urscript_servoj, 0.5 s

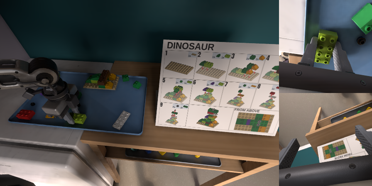R joints 12 125 5 134 -53 79 -142, 267 -302 233, 0 0 -100, 0 100 0, 110. L joints 104 82 -123 126 -100 74 141, 317 333 23, 0 0 -100, 99 11 0, 30. Torso joints 409. Base. Head 15 46. Camera 118 21 433, 67 18 -72, 26 -97 0
servoj([0.2152, 2.1748, 0.0830, 2.3416, -0.9234, 1.3832, -2.4740]) # right
rq_move(0) # right
servoj([1.8164, 1.4310, -2.1459, 2.2030, -1.7413, 1.2834, 2.4635]) # left
rq_move(185) # left
set_torso([0.409])
set_base([0.000, 0.000, 0.0000])
set_head([0.2598, 0.8008])

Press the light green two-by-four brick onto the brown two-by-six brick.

servoj([0.2134, 2.1750, 0.0837, 2.3408, -0.9236, 1.3828, -2.4743]) # right
servoj([1.8701, 1.3050, -2.0360, 2.0521, -1.5819, 1.3774, 2.4159]) # left
rq_move(207) # left
set_base([0.000, 0.000, -0.0001])
